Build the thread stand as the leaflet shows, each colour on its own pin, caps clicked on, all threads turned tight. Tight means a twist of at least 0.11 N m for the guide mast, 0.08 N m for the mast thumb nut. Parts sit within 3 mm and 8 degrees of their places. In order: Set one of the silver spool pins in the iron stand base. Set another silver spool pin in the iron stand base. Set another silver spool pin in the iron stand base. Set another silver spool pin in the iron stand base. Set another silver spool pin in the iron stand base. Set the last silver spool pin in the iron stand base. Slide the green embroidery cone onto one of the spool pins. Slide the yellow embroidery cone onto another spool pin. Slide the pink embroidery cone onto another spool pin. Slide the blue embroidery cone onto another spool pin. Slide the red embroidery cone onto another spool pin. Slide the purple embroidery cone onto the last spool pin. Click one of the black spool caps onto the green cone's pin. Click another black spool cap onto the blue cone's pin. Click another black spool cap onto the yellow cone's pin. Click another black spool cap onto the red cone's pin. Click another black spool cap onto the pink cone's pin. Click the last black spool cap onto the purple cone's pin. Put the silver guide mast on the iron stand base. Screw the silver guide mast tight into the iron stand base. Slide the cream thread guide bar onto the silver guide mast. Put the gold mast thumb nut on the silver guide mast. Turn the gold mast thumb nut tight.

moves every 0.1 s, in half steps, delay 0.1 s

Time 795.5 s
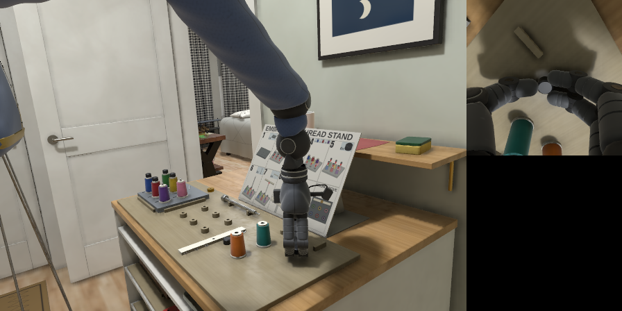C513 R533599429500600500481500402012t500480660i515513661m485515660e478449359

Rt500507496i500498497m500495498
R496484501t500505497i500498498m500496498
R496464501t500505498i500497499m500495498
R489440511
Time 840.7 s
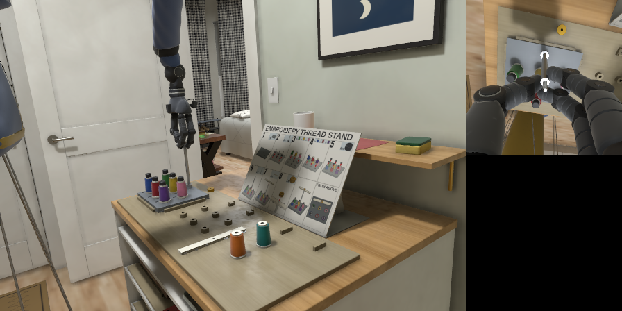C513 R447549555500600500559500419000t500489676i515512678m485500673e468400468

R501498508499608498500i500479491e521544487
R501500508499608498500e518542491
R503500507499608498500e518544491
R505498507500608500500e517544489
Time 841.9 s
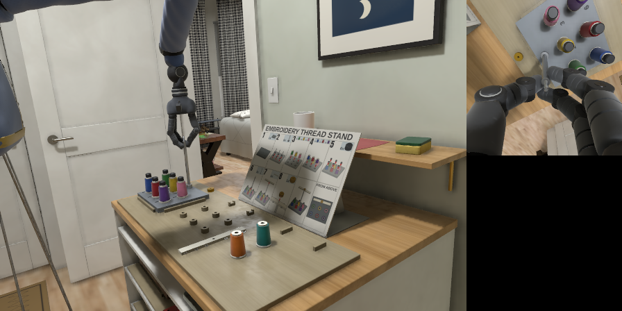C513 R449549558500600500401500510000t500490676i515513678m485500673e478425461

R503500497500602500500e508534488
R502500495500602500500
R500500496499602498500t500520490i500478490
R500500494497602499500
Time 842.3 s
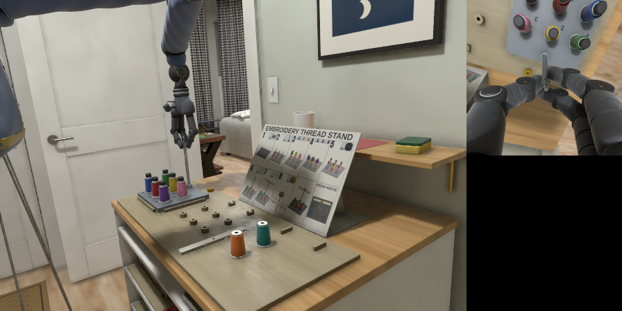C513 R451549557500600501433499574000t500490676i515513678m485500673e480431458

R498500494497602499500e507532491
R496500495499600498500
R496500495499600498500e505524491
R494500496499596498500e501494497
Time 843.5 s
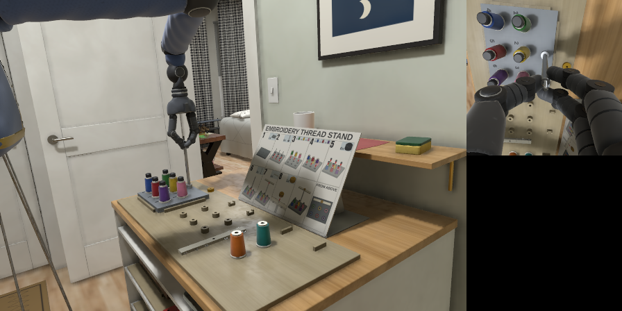C513 R450549554500600500582500557000t500489676i515512678m485500673e482441454

R497498503t500511495i500487495m500497499e498492505
R497496503t500501500i500499500m500499500e499480503
R496496501t500499500i500501500m500501500e496476506
R496496501t500498500i500503500m500503500e500488500
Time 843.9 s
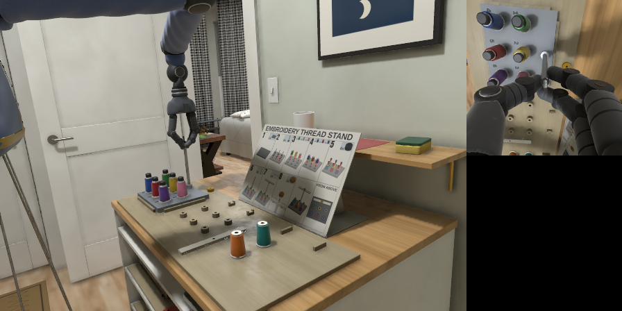C513 R450549554500600500582500557000t500488677i515513679m485500674e481439455

Rt500497500i500503500m500504500
Rt500494499i500506499m500510501
Rt500494499i500504499m500512503
Rt500495500m500512504
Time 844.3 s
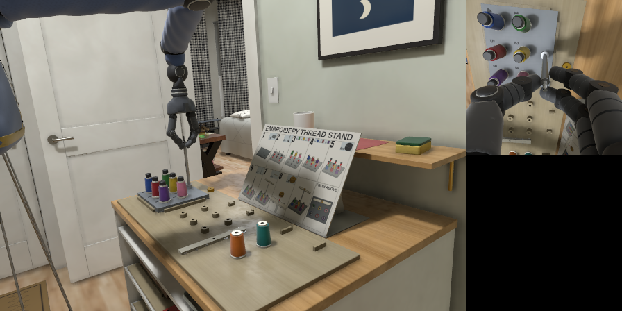C513 R450549554500600500582500558006t500483676i515517678m485506674e481437455

R498496501500484500500m500509503e497482503
R499498503500450500500e493466509
R500498504500420500500m500503501
R500498506500406500500i500499500
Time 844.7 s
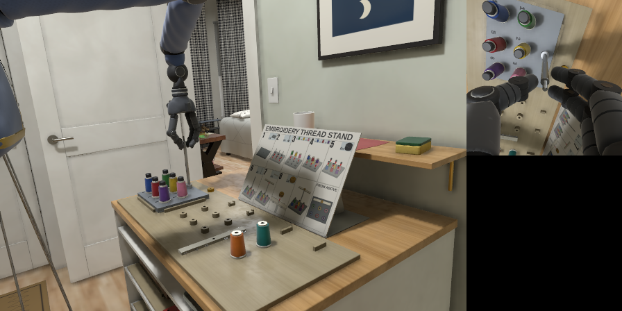C513 R450549554500600500566500575016t500480677i515519678m485517677e481433456

R502496506501404502500e495476509
R500498506501402502500m500501500
R498496507500398500500e491468514
R497500508500396500500
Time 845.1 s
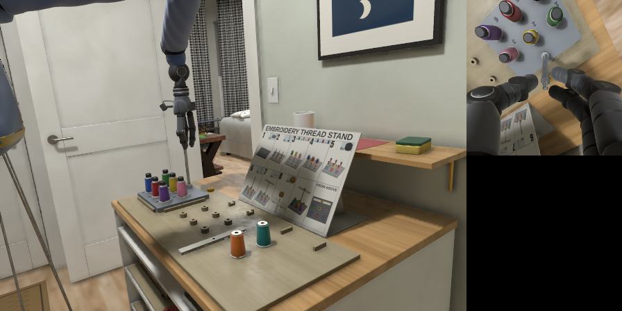C513 R451549556500600500502500600016t500480677i515518678m485518678e479427457

R497496508500396500500e489468515
R496498506501396502500
R494498507501398502500e487466516
R493498505500398500500e487470516
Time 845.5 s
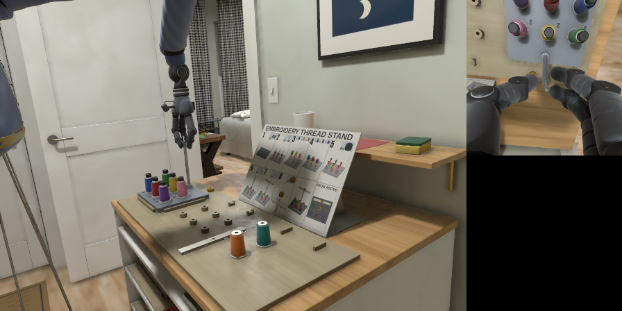C513 R450549557500600500433500574016t500480677i515518678m485518678e477420461

R491496506502402499500e493484509
R491496504500406500500
R492498501501406502500
R492498501501402502500e486470514
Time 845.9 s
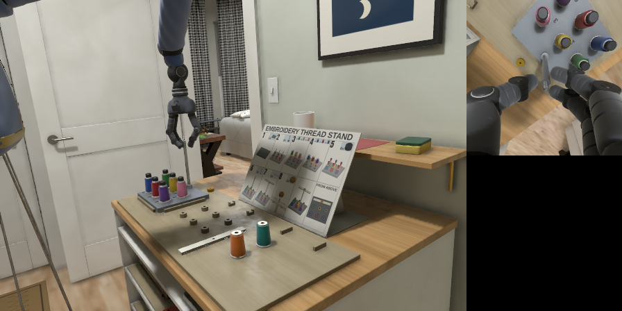C513 R449549558500600500401500513016t500480677i515518678m485518678e475415463

R492498501500398500500e482462516
R491496499500396500500e479460519
R490498497500394500500e482464514
R492496497501392502500e482464514
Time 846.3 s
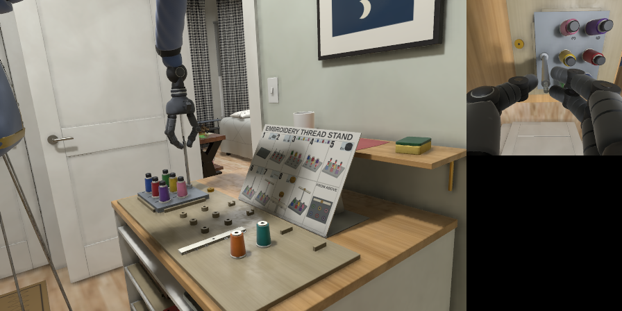C513 R448549558500600500418500443016t500480677i515518678m485518678e471407467

R494498496501392502500
R495498493501392502500
R493498494501392502500e476460516
R496496495503392501500e471458520
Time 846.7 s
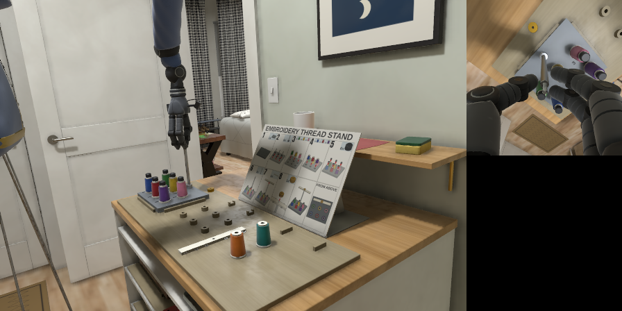C513 R447549556500600499482499402016t500480677i515518678m485518678e467399470

R498496494502392499500
R500498494500392500500
R500498494501392502500
R502496495501392502500e469464521
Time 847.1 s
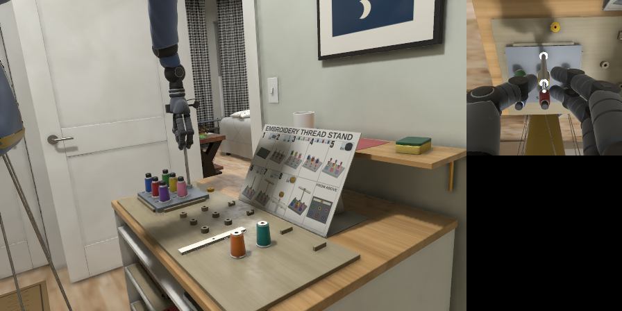C513 R447549555500600500557500418016t500480677i515518678m485518678e460390474

R502496495501392502500
R504496499500392500500
R504498499500392500500
R506498500500392500500e460470531
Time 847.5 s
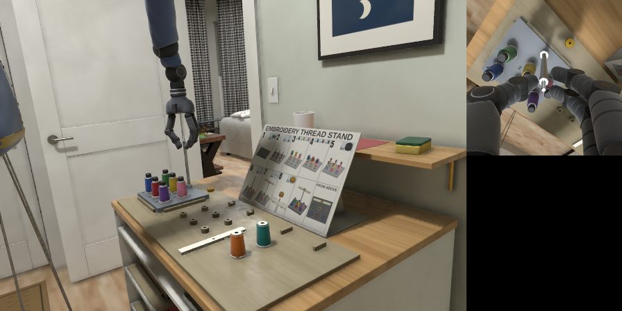C513 R448549554500600499598500482016t500480677i515518678m485518678e453382478

R506498500501392502500
R503496501501416502500
R501496502500456500500
hold
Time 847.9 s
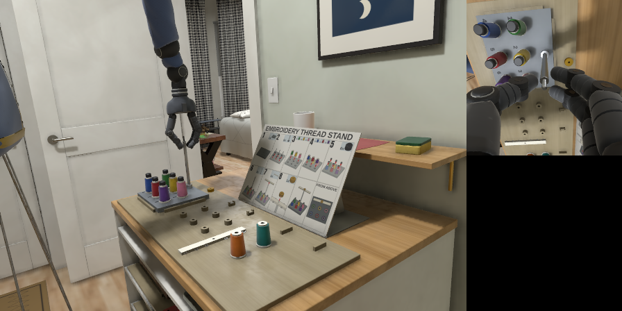C513 R449549554500600500589500547016t500480677i515518678m485518678e445376484

hold
hold
R496500500t500505500i500496500m500496500
Re517516493
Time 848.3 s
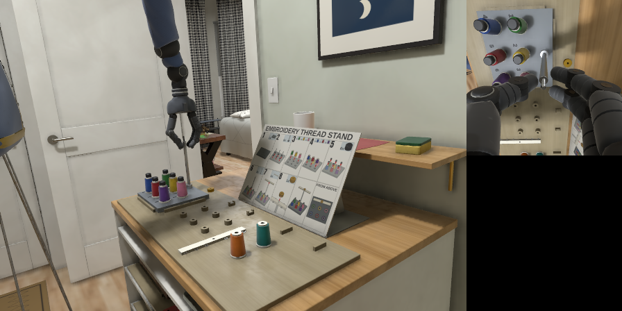C513 R450549554500600500588500548016t500480677i515518678m485518678e445375485

R496500501t500505500m500496500
Rt500505500i500496500m500496500
Rt500505500i500496500m500496500
R496496501500506500500t500505500i500496500m500496500
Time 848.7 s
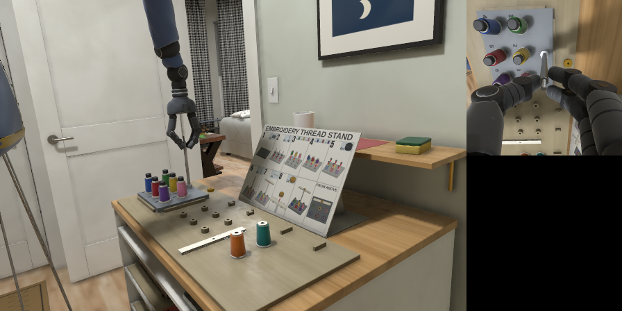C513 R450550554500600500588500548006t500486677i515514678m485514678e446377483

R494498500500542500500t500499500i500501500m500496500
R491498499500582500500t500499499m500496500
R491500499500604500500t500503499i500498499m500501500
R490500502499608498500t500511496i500492498m500495498e540538476
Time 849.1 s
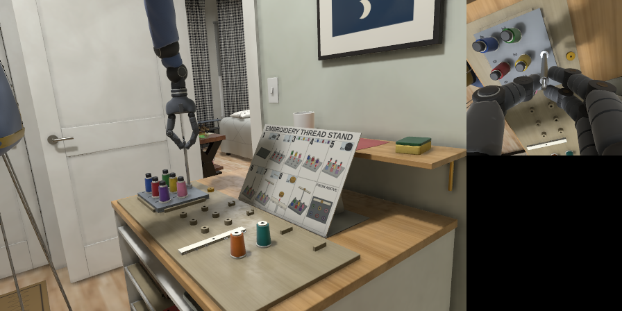C513 R449549554500600500599500511004t500485677i515514678m485509678e450379480

R491498504499606498500t500520492i500485495m500489495e535538480
R490498508499606498500t500525487i500481492m500484492e533540480
R495498509499608498500e535544480
R497498508499608498500i500480491e533544480
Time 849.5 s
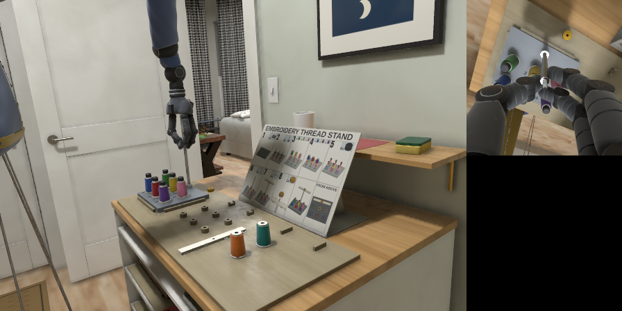C513 R447550554500600500579500439000t500490676i515513678m485501674e458387475

R499498509499606498500t500522488
R501498508499606498500
R503498507499608498500e528546483
R505498507499608498500e526544483
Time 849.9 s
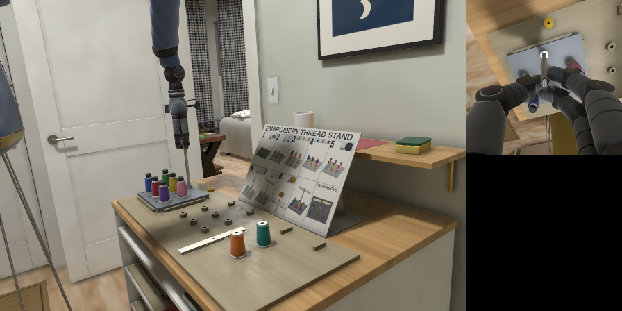C513 R446550556500600500514500401000t500490676i515513678m485501674e465395471

R505498507499608498500e526544483
R507498506499608498500e525548486
R508498503499608498500e522546485
R509498501499608498500
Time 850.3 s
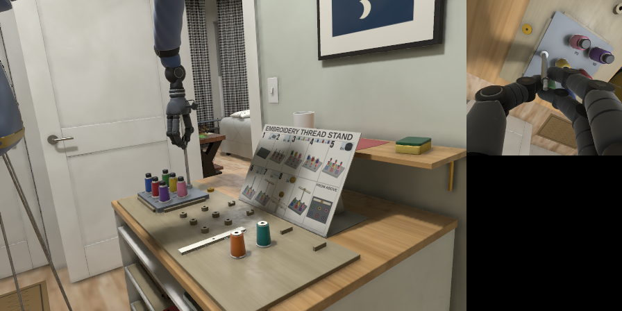C513 R447550558499600500441500420000t500490676i515513678m485501674e470404468

R508498499499606498500e519540484
R507498497499606498500e518542486
R507498495499606498500e518542484
R506498493497608499500e518544484
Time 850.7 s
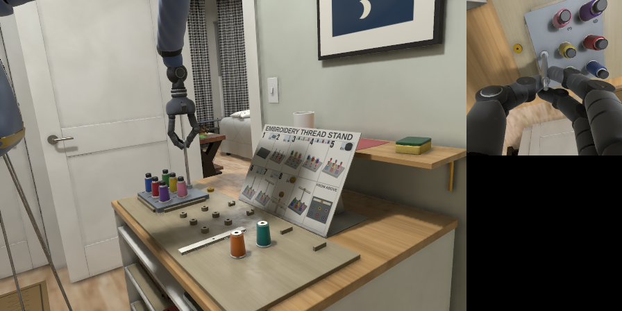C513 R448550559500600501401500483000t500490676i515513678m485501674e473413465

R503498492497606499500t500521489i500478490e516542485
R503498490499606498500
R501498491499602498500e512536487
R498498490497602499500
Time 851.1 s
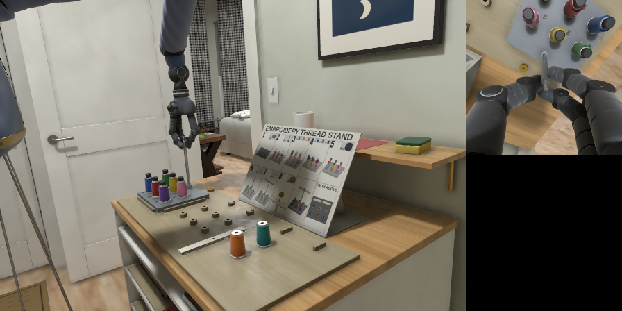C513 R450550558500600501418499557000t500491676i515513678m485501674e477421461

R496498491497602499500
R496498491497602499500e512540487
R494498490500600500500e508532488
R493498492499602498500
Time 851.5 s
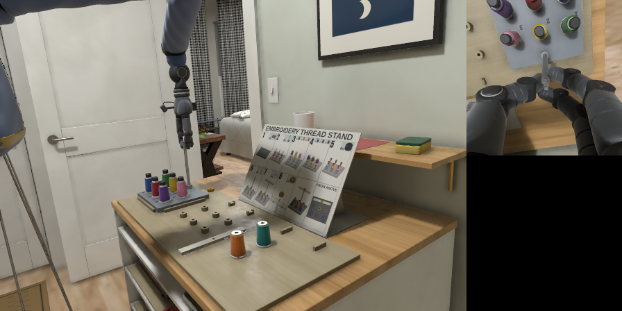C513 R451550556500600500477500597000t500491676i515514678m485501674e479428458

R491498493497602499500
R489498494498600501500e507534491
R490498495498600501500e503530497
R488498496497594499500e505530496
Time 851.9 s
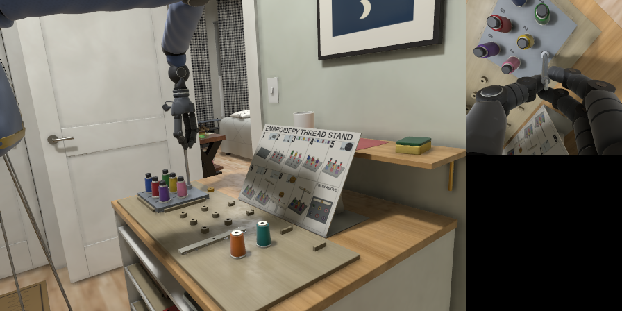C513 R451550554500600501548500588000t500491676i515514678m485501674e481435455

R489496500499560498500e502522499
R493498503500524500500e500508500
hold
hold
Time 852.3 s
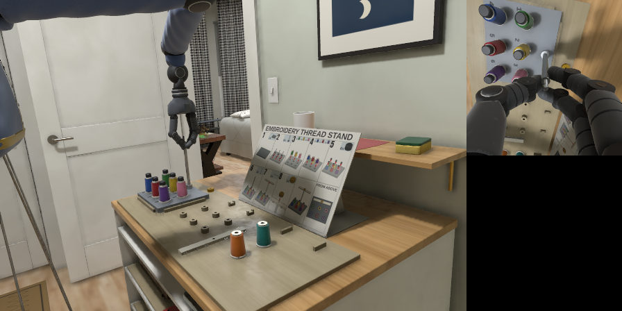C513 R450550554500600500577500564000t500491676i515513678m485501674e481438454

R494496502t500515493i500483493m500494498e499490503
R496494501t500505498i500494498m500498499e497478503
Rt500499500i500501500m500501500
Rt500498500i500502500m500502500
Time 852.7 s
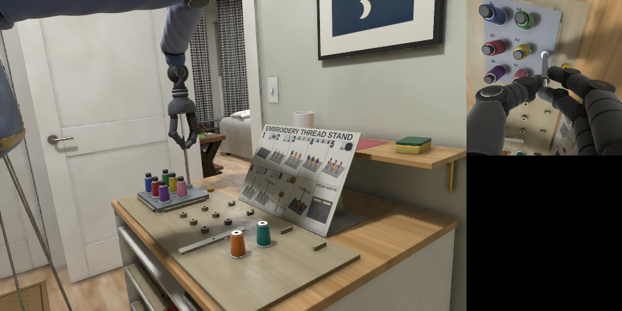C513 R450549554500600500577500564000t500490676i515514678m485501674e481436455

Rt500497500i500503500m500504500
Rt500497499i500504499m500505500
Rt500492499i500506499m500511502
R496498501500494500500t500492500i500503500m500512503e499494503
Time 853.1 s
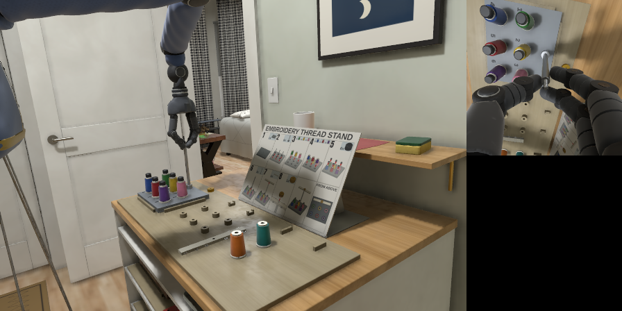C513 R450549554500600500576500564003t500486676i515518678m485505674e481435455

R499498503500464500500t500495500i500500501m500510503e495474509
R501496504500430500500i500498500m500507502
R500498504500410500500t500500501e493470509
R498498505500402500500m500502501
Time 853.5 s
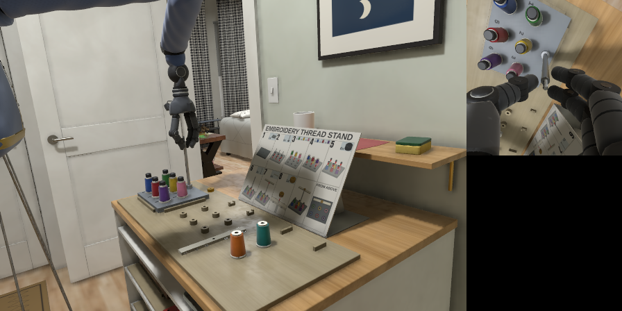C513 R450549554500600500551500586015t500480676i515519678m485517677e480430456

R498496507500400500500e490466513
R499498509501400502500m500501501
R498496507501398502500e490470513
R496498506502398499500
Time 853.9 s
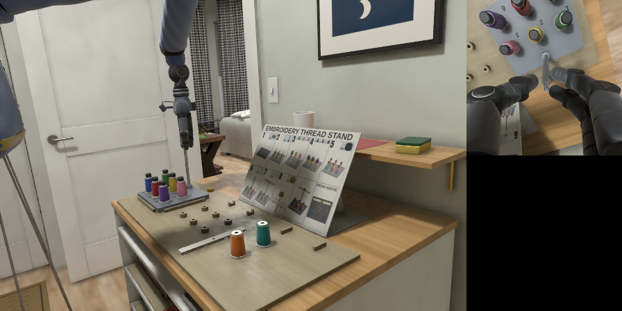C513 R451549556500600500481500598016t500480677i515518678m485518678e478424459

R494496507502400499500e487466516
R492498507500404500500e489478515
R494496507500406500500e493488509
R493498505501406502500e493488509
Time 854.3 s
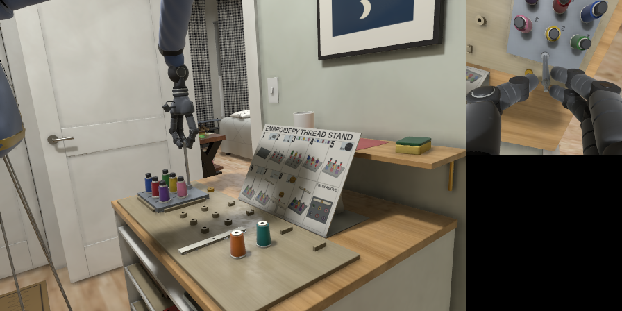C513 R450549557500600500421500562016t500480677i515518678m485519678e475417462

R493498503501402502500e488474513
R492498501500396500500e485468517
R490498502500394500500e483466517
R490498502500394500500e482464516
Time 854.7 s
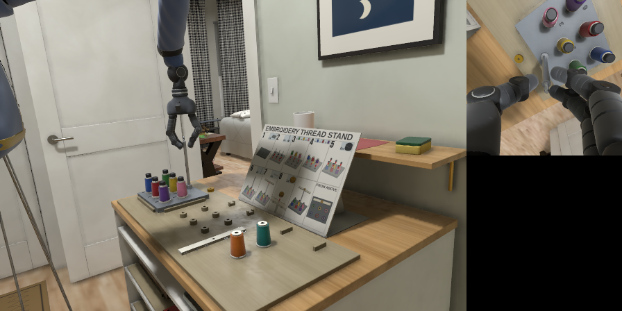C513 R449549557500600500400500494016t500480677i515518678m485519678e473411464

R491496499500394500500e482462514
R490496497501392502500e480462514
R492496497501392502500e480462514
R493498494501394502500
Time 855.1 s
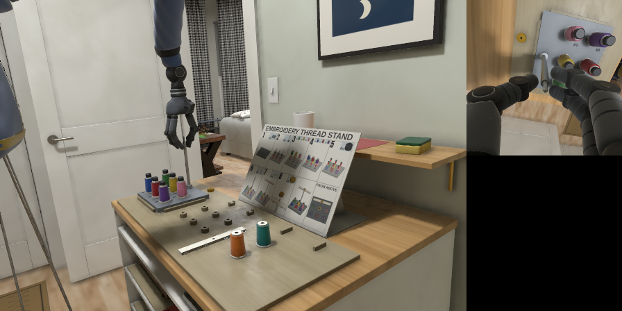C513 R447549557500600500433500426016t500480677i515518678m485519678e468403468

R493498494502394499500e477466518
R496498495502394499500e474462517
R498496494501394502500
R498496494501394502500e473464519
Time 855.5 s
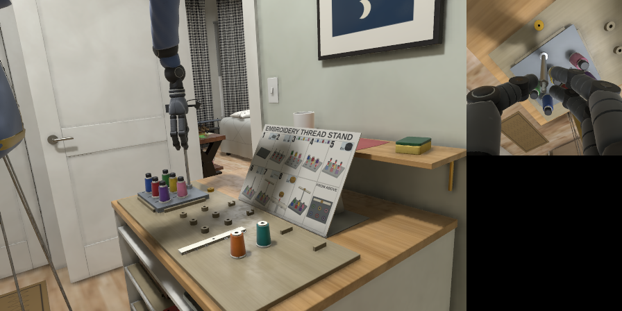C513 R447549556500600500503500400016t500480677i515518678m485519678e463394472

R500498494501394502500
R502496495500394500500
R500498496500394500500e466468524
R501496497501394502500
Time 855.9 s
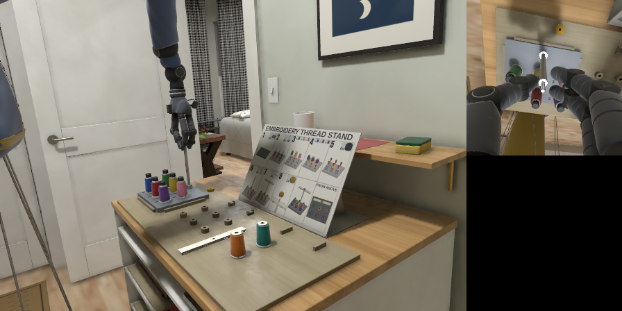C513 R447549555500600500572500430016t500480677i515518678m485519678e457386476

R503498497501392502500
R506498498500394500500e463470527
R506498500500394500500
R505496502501394502500e457474534
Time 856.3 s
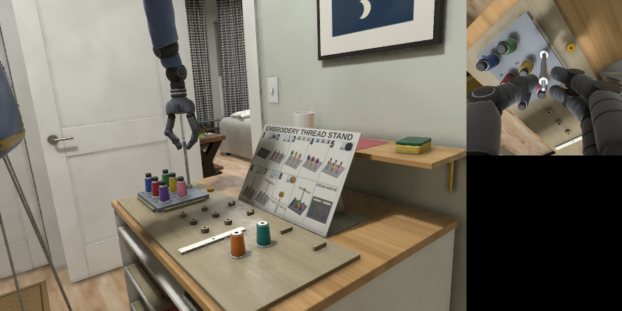C513 R449550554500600499600500500016t500480677i515518678m485519678e449379481

R503496503501412502500
R500496500502452499500
hold
R499498498500500500500
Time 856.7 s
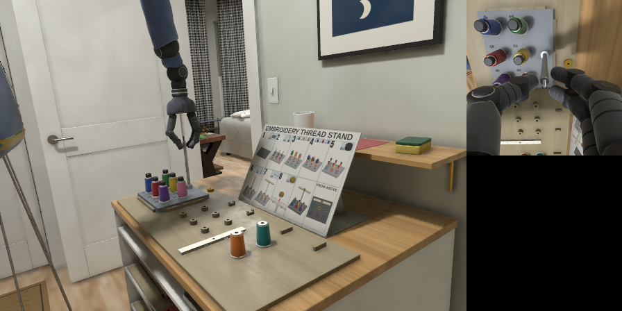C513 R449549554500600500587500548016t500480677i515518678m485519678e441374486

hold
hold
R496498501t500506500i500495500m500495500e512512497
R496500501e519516493
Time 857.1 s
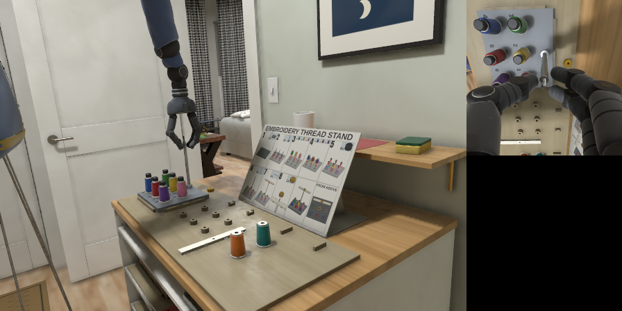C513 R450550554500600500588500548016t500480677i515518678m485519678e442374486

Rt500506500m500494500e517516493
Rt500506500i500495500m500494500
Rt500506500i500501500m500494500
R494498502500506500500t500501500i500501500m500494500e512512497
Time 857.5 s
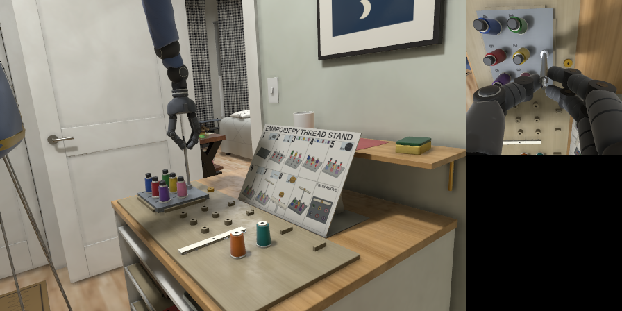C513 R450550554500600500588500548004t500487677i515514678m485512678e444375485

R492498501500540500500t500506497i500495498m500497498e533526480
R492500501500576500500t500513493i500487495m500492495e545536472
R494500500499590498500t500522488i500480492m500487492e534530478
R493498503499590498500t500523488i500480491m500487493e523522487
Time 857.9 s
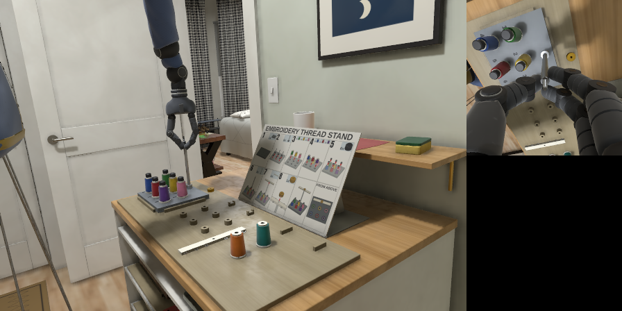C513 R449550554499600500599501515000t500489676i515513678m485505675e449379481

R493496505499590498500i500481492e525526486
R494496507499596498500t500521489e533534480
R494496507499604498500e538540476
R497496508499608498500m500493497e538542476
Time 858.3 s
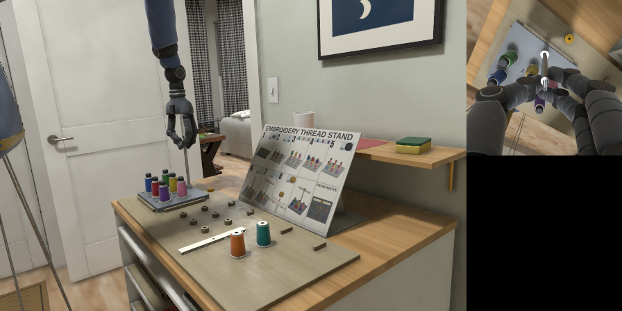C513 R447550554500600500587500450000t500490676i515513678m485501673e454384477

R497496508499608498500
R499496509499608498500e533542480
R501496508499608498500e531542481
R503496507499610498500e529542482
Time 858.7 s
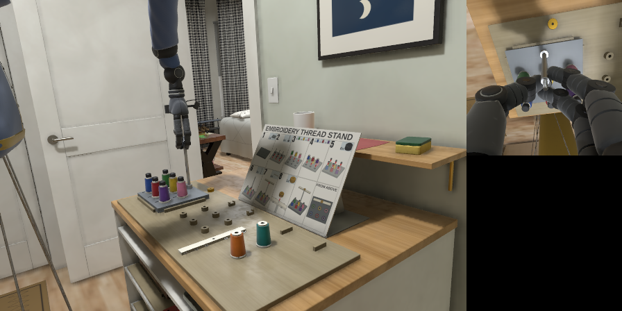C513 R446550556499600500528500404000t500490676i515513678m485501674e461392473

R505496507499610498500e528544483
R507496506499608498500e527542481
R506496504499608498500e526546483
R507496502499608498500
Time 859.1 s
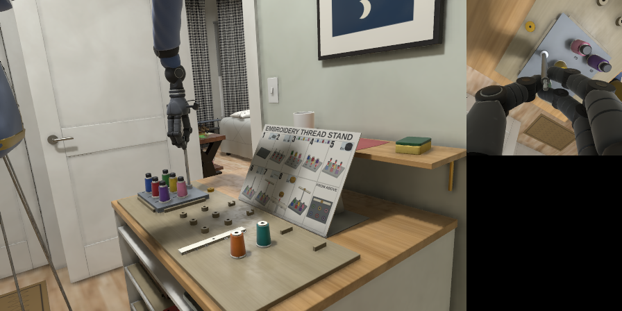C513 R446550557499600500453500412000t500490676i515513678m485501674e467400469

R509496501499608498500
R508496499499608498500e520542486
R507496497499610498500e516538487
R507496495497608499500e518538484
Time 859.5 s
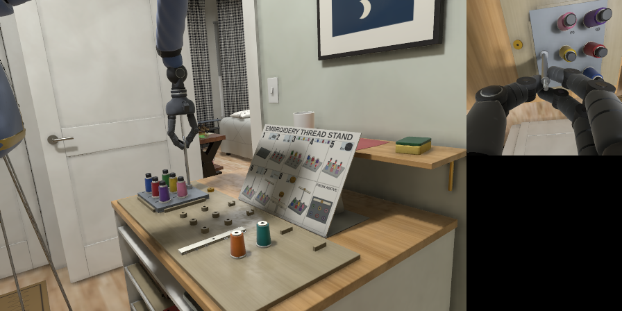C513 R448550559499600501405500470000t500490676i515513678m485501674e472409466

R506496493497608499500e518542484
R505496491497608499500i500480490e518544484
R503496490499606498500e516542485
R501496491499604498500e514540486
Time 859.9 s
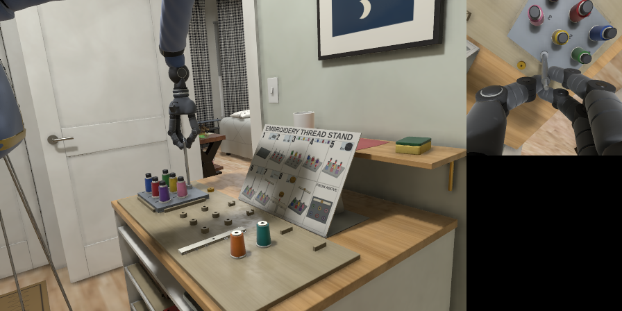C513 R450550558499600501411499545000t500491676i515514678m485501674e475417462

R500496489497602499500e512536487
R498496490497602499500e511538489
R496496491497602499500e511538489
R494496491497602499500t500519490i500477490m500492496e510534487
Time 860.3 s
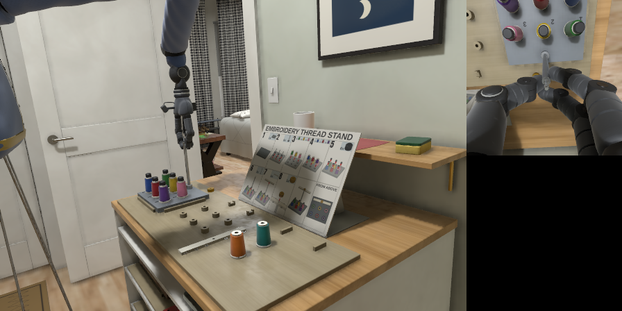C513 R451550556500600500464500593000t500491676i515514678m485501674e478425459

R493494492499602498500e510536487
R491494493499602498500e507532491
R491494493498602501500e507532491
R490496495498602501500e506534493
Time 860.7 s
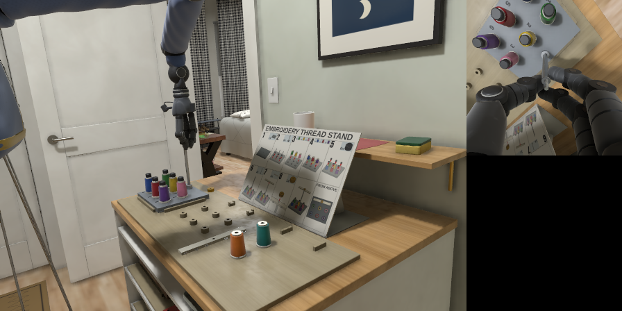C513 R451550555500600500536499593000t500491676i515514678m485501674e480431456

R490494497500588500500e504526494
R493494498499550498500e503516497
hold
hold
